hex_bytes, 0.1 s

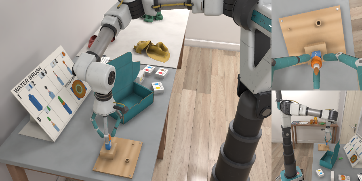R -112 789 748, 0 100 1, -82 0 -57, 31, tips 0 -22 200, 19 11 199, -19 10 199. Base. Camera 893, 0 60 80, 100 0 0

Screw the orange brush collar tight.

800800800800800800D7E80081E7FE7E67F28018177F67FF800800800
